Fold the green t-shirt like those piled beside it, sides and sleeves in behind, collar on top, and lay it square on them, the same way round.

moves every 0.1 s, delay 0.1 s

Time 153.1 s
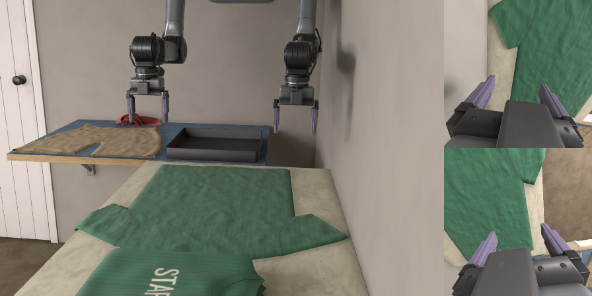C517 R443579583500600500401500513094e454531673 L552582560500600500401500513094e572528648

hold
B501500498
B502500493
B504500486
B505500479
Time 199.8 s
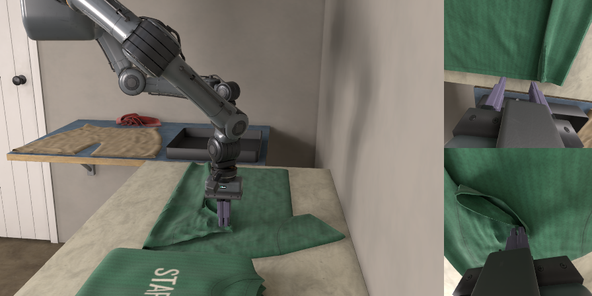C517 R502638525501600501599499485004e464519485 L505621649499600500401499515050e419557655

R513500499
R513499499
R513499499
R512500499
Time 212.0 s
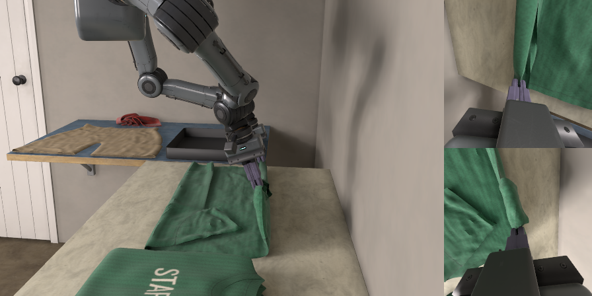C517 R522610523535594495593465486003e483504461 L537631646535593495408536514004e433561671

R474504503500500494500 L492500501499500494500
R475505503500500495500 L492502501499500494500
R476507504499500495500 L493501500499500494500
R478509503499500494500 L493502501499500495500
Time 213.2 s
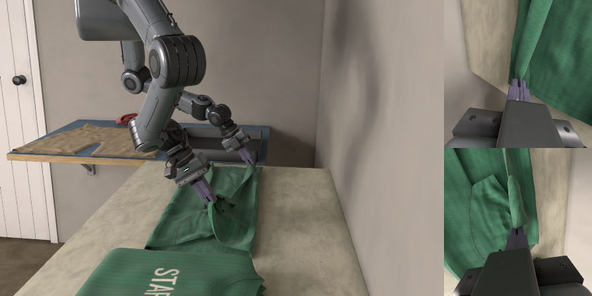C517 R492624527556582493581443488003e475529471 L528634647558581492420558513004e416558681

R490516501500500494500e481524512 L496505501499500496500
R492514500500500496500e483518508 L497504501499500496500
R493512500499500497500e487514507 L498503500500500496500
R496509501e489510506 L499502500
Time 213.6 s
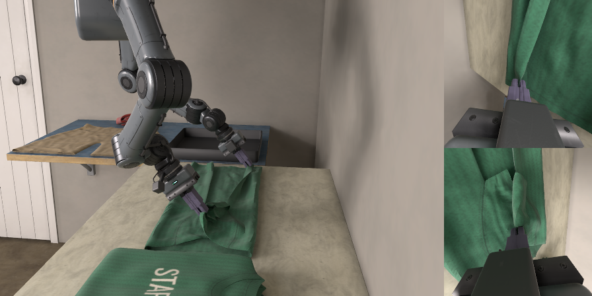C517 R488631527561579492578438488003e469536474 L526636647562578491423562512004e414558682

R497507500500500498500e490507503 L499502500500500498500
R498504500
R499501500
hold
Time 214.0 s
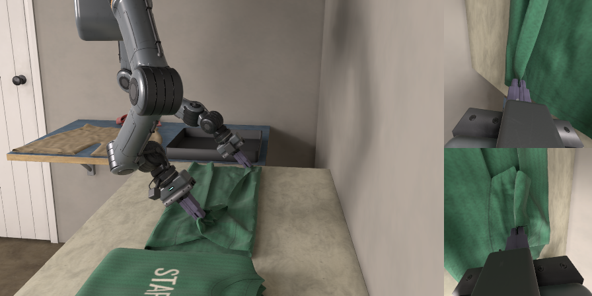C517 R486634527564577492576436488003e466540476 L526637647564576492425565512004e413558681

hold
hold
hold
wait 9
R500500500501501506515e500489488 L500500500500500507510
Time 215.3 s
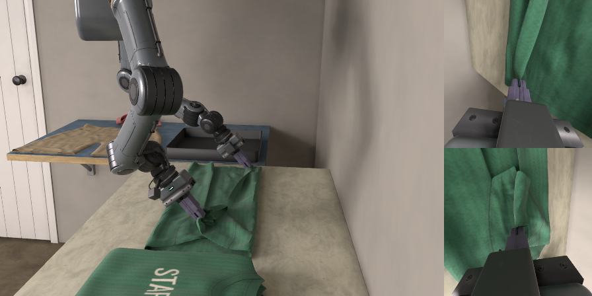C517 R486634527564577492576436488003e466540476 L526637647564576492425565512004e413558681

R501500500502501513533e501476476 L501500500501499514511
R506497499502500515500 L504498499502499516500
R508495499502500514540 L504498499502500515518
R508495500502500514531 L503498500502500514500
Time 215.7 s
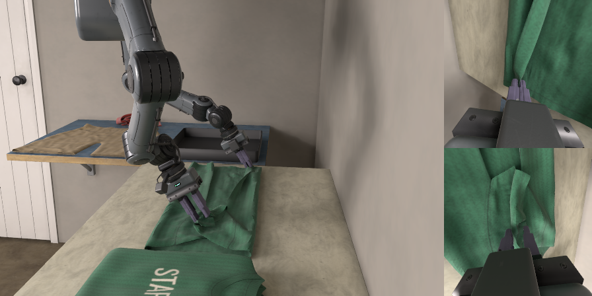C517 R488633527549587493586450486031e467531468 L526636647549587494414549513010e418559680

R507496500502500514500 L503499500501500513500
R508497498502500513500 L504499500501500513500
R509498498502499513500 L504499500502500513500
R509499497502500514500 L504499500502500513500
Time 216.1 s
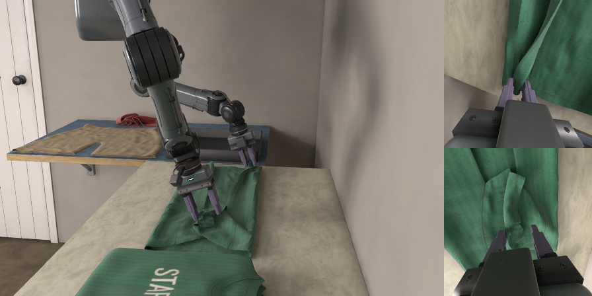C517 R492632527529595496594470486055e467521461 L528636647528596496405528514022e430561672

R506501497502500516500 L502500500502500514500
R502502499502500516500 L501501500502500515500
R500503500502500516500 L500502500502500516500
R500504499502500517500 L500501500502500516500
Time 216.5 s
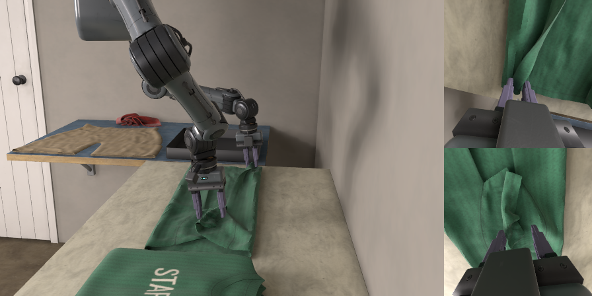C517 R493633527507600499599493485055e472522463 L528636647506600499401506514022e442560663

R500504499502501517500 L500501499502501516500
R499503500502501515500 L500501500502501515500
R496502501501500509500 L497500500501500509500
R493501502 L495500500
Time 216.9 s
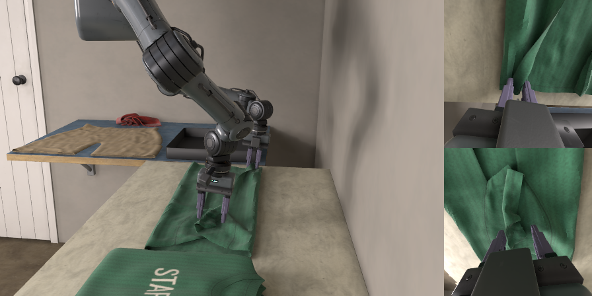C517 R493634526487599502598513484055e476524467 L529637647487599501402487515022e453558657

R486501503 L491501501
R484500504 L490500501
R485500504 L490500501
R484501503 L490501501
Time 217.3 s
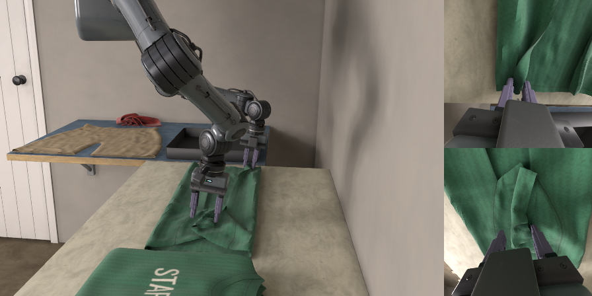C517 R487634528486599502598514485055e475525467 L525637647486599501402486515022e451558656

R483501503 L490501501
R483500504e498499499 L490500501
R484500505 L490500501
R485501504 L490500501
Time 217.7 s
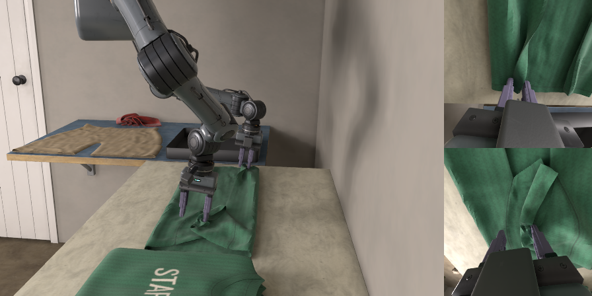C517 R479634530487599502598514484055e473525467 L520637648486599501402486515022e445560656

R483501504 L490500501
R483501503 L490500500
R484500503 L490500500
R484500504 L490500500
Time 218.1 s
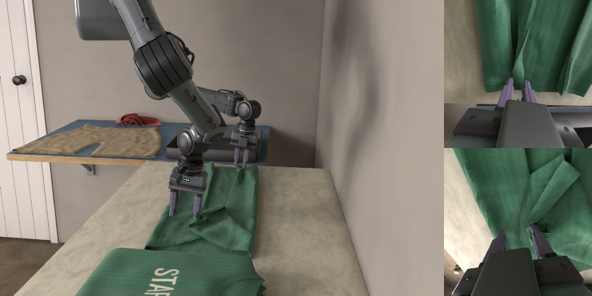C517 R473635531486599502598514485055e471525466 L516637648486599501402486515022e442561656

R484501504 L490500501
R484501504 L490501501
R484500504 L490500501
R484500504500500500495 L490499501500500500506
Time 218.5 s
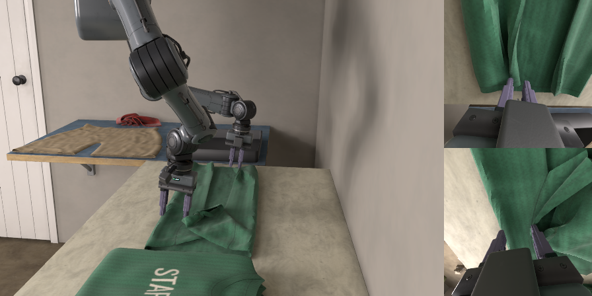C517 R466635533486599502598514485055e469527466 L512637648486599501402486515022e437562655

R486496503500500498500 L489496501500500498500
R488491502500500496491 L489492501500500496511
R492486500499500495500 L490486501499500495500
R494482500499500495490 L492481501499500495505
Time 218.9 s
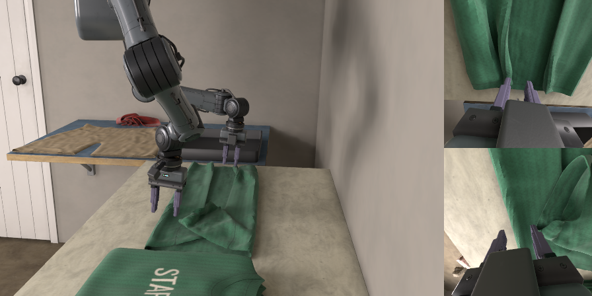C517 R460631534491600501598509484046e466525464 L506633649491600501402491515033e428563653

R496479501499500495500 L494477501500500495500
R497478500499500496500 L494476500500500496500
R499479500500500496500 L496477500499500497500
R501482500500500497497 L498480500500500498503
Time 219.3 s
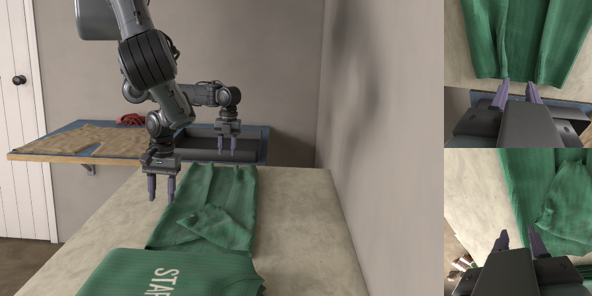C517 R458622534498600500599502484043e464522460 L504622649498600500401498515036e422564645

R501487500 L498486500500500499500
R501491500500500499500 L499491502500500499500
R500496500 L499496501
hold
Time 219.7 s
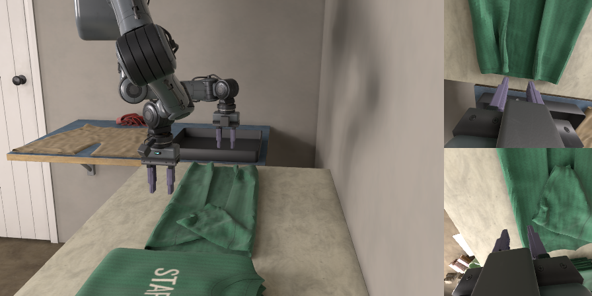C517 R459617534500600500599500485040e464520460 L504618649500600500401500515039e421563641

L500500500
hold
R500499500 L500499500
R500494500e503495501 L500495500e498495501
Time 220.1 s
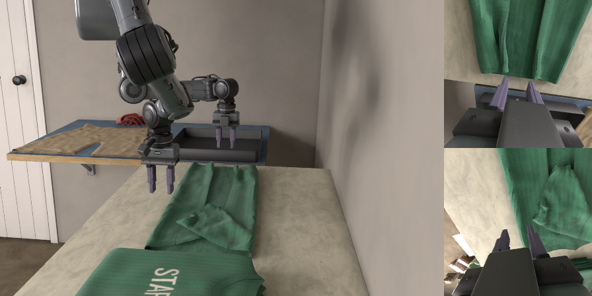C517 R458617534500600500599500484040e464520460 L503618649499600500401500515039e420563640

R500487500e503487501 L500487500e498487502
R500481500e501481501 L500481500e499481501
R500479500e501480501 L500479500e500479499
R500481500e500481501 L500481500e500480501
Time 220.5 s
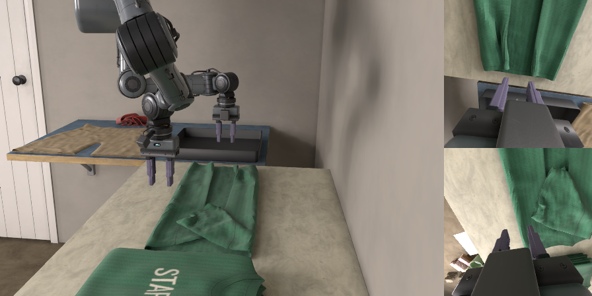C517 R459610534500600500599500484040e465513460 L503610649499600500401499515039e420556640

R500486500e500486501 L500486500e500484502
hold
hold
hold
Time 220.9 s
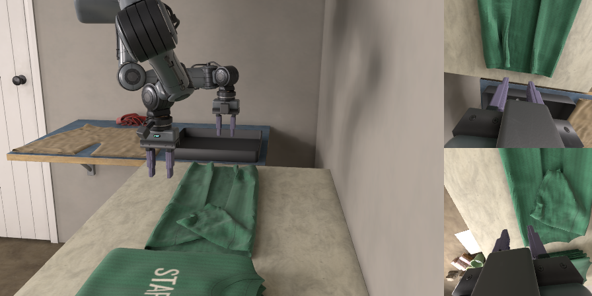C517 R458606534500600500599500484040e465509460 L503607649499600500401499515039e420552641

hold
hold
R501500500
R503501502500499499500
R509502507501498498500
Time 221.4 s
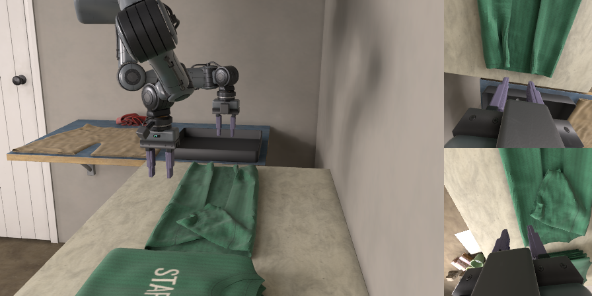C517 R459606534500600500599500485040e465509460 L503607649499600500401499515039e420552641

R517504514501496496500
R526505519502494494500e502513509
R533506525502492492500e500516511
R540505530502491490500e502519515
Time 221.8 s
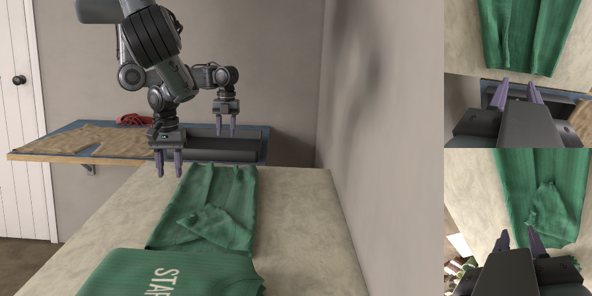C517 R466608540506600502599495490040e466513463 L503607649499600500401500515039e420552641

R547503535502491489500e503522519
R552501538502491488500e503524522
R555499540501490488500e503525525
R558496540499491488500e502526529
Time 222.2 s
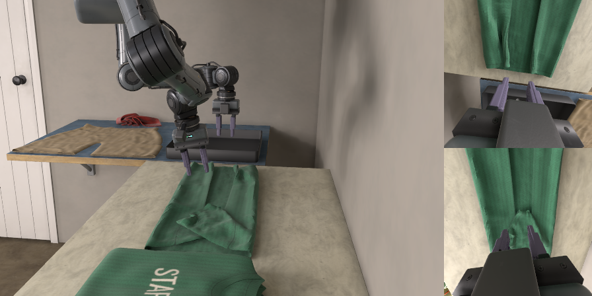C517 R489610556523597507597477506040e468525474 L503607649499600500401500515039e420552641

R560492539498492488500e501526532
R559490536497493489500e500526534
R557489532495494491500e499525536
R553490527494495493500e498523539
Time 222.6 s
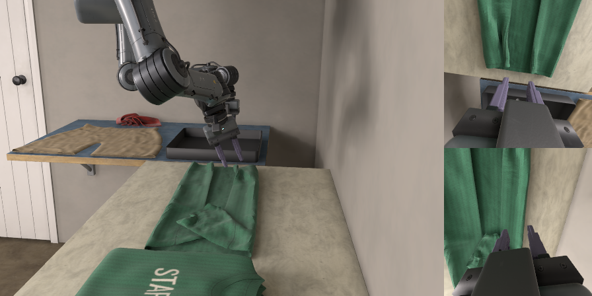C517 R515606573537592507591462518040e467537489 L503607649499600500401500515039e420552641

R548491522494496496500e498520539
R540493516493496499500e497518540
R532496512493496502500e495515540
R524501510494496506500e494513540
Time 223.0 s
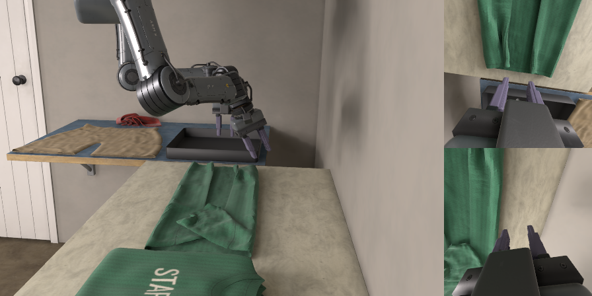C517 R534603582540592500588462528040e465546508 L503607649500600500401500515039e420552641

R517505507495496508500e494510539
R509508506496496510500e493508537
R501510505497496511500e492506535
R496511506499495512500e492504532
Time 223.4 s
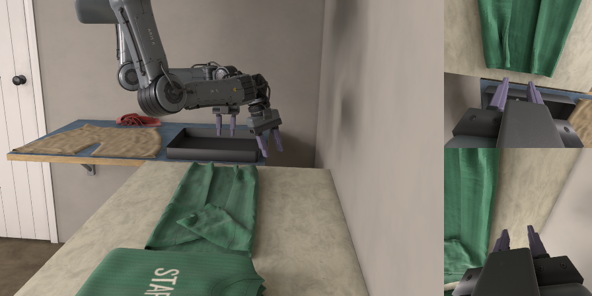C517 R541605584529596496590474535040e463549521 L503607649499600500401500515039e420552641

R492512507500495512500e493502529
R489512507500495511500e493501525
R487510507501495510500
R488508506502496509500
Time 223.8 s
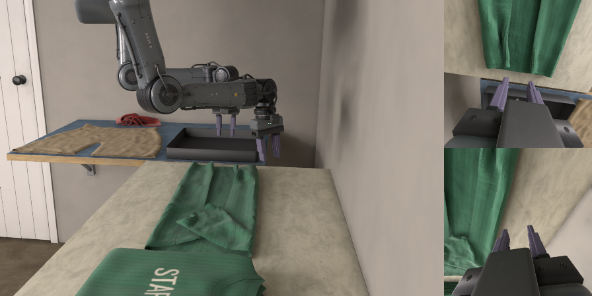C517 R537611588509600498590493543040e458550536 L503607649499600500401500515039e420552641

R491506505501497507500
R494504504501498504500
R497502502501499502500
hold
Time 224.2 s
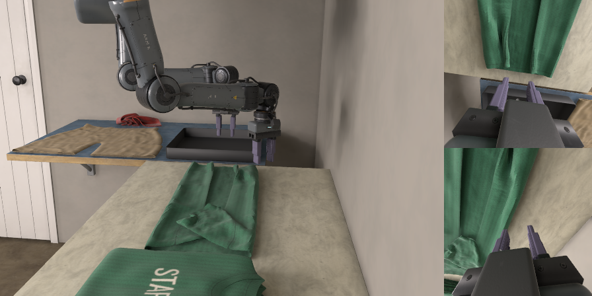C517 R533614590500600500589500546040e457550541 L503607649499600500401499515039e420552641

hold
hold
B500499502
B500497508
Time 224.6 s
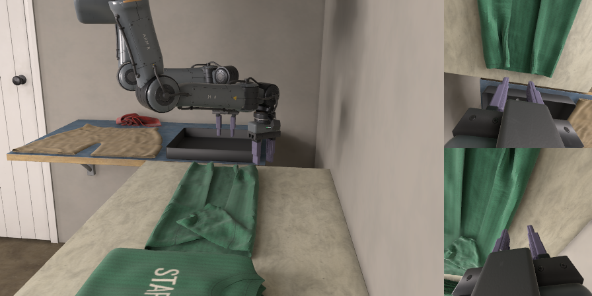C517 R533614590500600500588500547040e457550541 L503607649499600500401499515039e420552641

B501493517
B502488528
B503484538
B504481547
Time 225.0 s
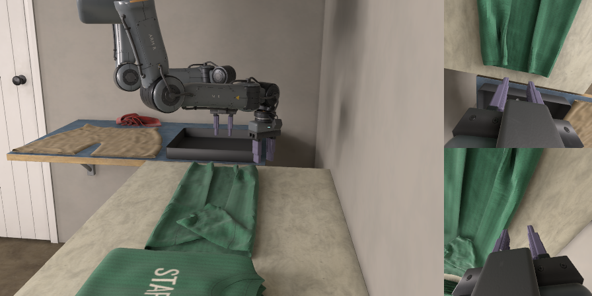C517 R534614593500600500585500552040e461550540 L500607651499600500400500509039e418552638

B505477554
B505474561
B506472568
B507470573
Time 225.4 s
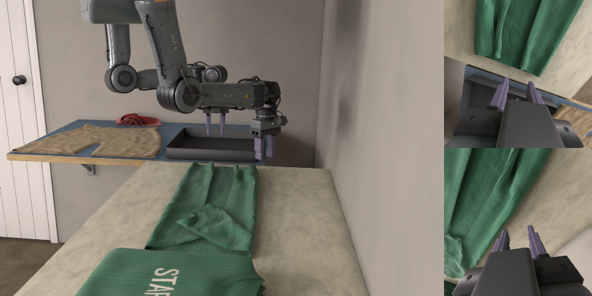C517 R535614603500600500575500566040e472550538 L493607654500600499400500491039e414552628

B507468576
B507467578
B507467578
B508468578
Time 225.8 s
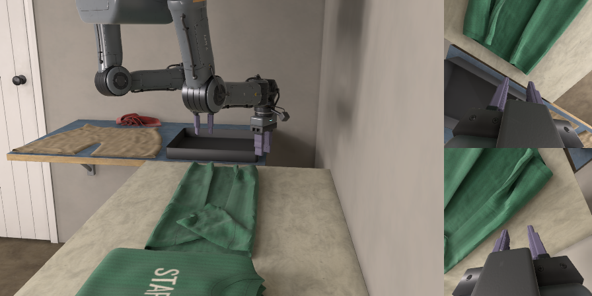C517 R534614618500600500555500584040e492550538 L480607656500600499406500465039e411552608

B508469576
B507470573
B506471568
B505474562
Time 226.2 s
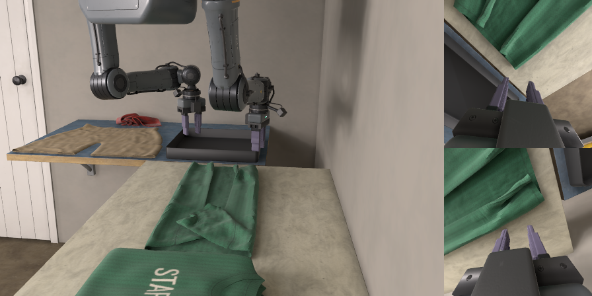C517 R531614630500600500535500594040e507550543 L469607655500600499416500445039e413552593

B505477556
B504480548
B503484539
B502488529
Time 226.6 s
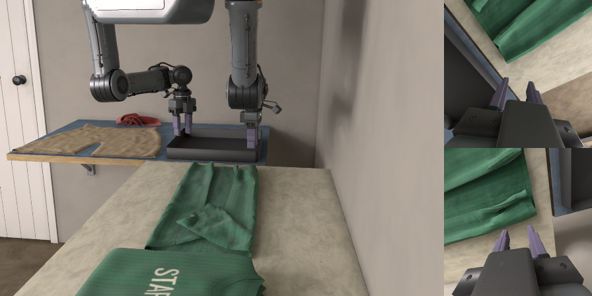C517 R527614638500600500521500598040e515550548 L462607653500600499425500434039e415552585

B501492519
B501496509
hold
hold
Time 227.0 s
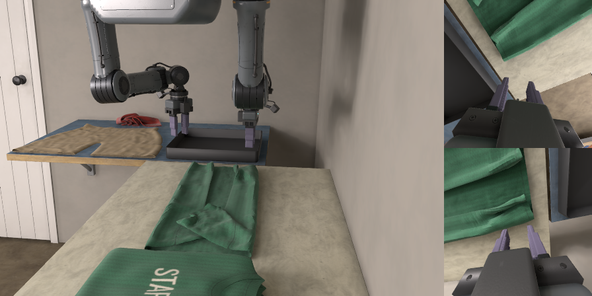C517 R525614640500600500516500599040e519550550 L460607652500600499428500430039e416552581

hold
hold
hold
R499501502 L503502500500498500500
R499503503 L507504500500495500500
